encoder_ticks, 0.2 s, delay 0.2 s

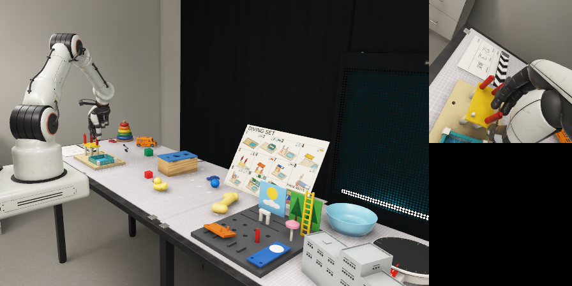R joints -43 41 83 30 36 -76, 522 557 133, 2 -3 -100, 18 98 -3, 26, tips 21 42 176, 34 90 178, 9 90 178, -14 58 93, -30 56 85. Torso joints 518. Base. Camera -280 -1204 587, 67 70 -25, 73 -68 3
1554,2511,2997,2386,2459,1186,26,21,42,176,34,90,178,9,90,178,-14,58,93,-30,56,85,518,0,0,2048

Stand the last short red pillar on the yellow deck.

1560,2450,2998,2316,2516,1235,27,21,42,176,34,90,178,9,90,178,-14,57,94,-30,56,85,518,0,0,2048
